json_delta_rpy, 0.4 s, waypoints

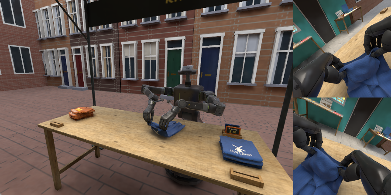R 657 -56 104, 11 25 -96, 99 2 11, 0, tips 17 44 122, 20 58 126, 4 55 124, -12 50 120, -28 54 109. L 674 69 102, 6 -26 -96, -97 20 -12, 0, tips 17 -42 123, 21 -58 125, 3 -56 125, -12 -52 122, -28 -54 109. Base. Camera 1482 567 545, -76 -61 -22, -63 78 0

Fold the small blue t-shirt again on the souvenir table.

{"right": {"position": {"x": -32.0, "y": 3.6, "z": 19.0}, "rotation": {"roll": -0.2, "pitch": -2.6, "yaw": 0.0}, "thumb": {"thumb_x": 1.6, "thumb_y": 17.0, "thumb_z": -8.0}, "index": {"index_x": 0.2, "index_y": -14.7, "index_z": -5.4}, "middle": {"middle_x": 0.4, "middle_y": -3.8, "middle_z": -1.9}, "ring": {"ring_x": 0.5, "ring_y": -0.2, "ring_z": 0.0}, "little": {"little_x": 0.1, "little_y": 0.4, "little_z": 0.0}}, "left": {"position": {"x": -32.6, "y": 3.0, "z": 19.7}, "rotation": {"roll": -0.3, "pitch": -2.1, "yaw": 0.1}, "thumb": {"thumb_x": -1.3, "thumb_y": -6.4, "thumb_z": -2.2}, "index": {"index_x": -1.0, "index_y": 6.7, "index_z": -2.8}, "middle": {"middle_x": 0.7, "middle_y": 3.1, "middle_z": -1.6}, "ring": {"ring_x": 0.1, "ring_y": 0.2, "ring_z": -0.3}, "little": {"little_x": 0.0, "little_y": 0.5, "little_z": 0.0}}, "base": {"forward": 0.0, "left": -0.1, "turn_left": 0.0}}
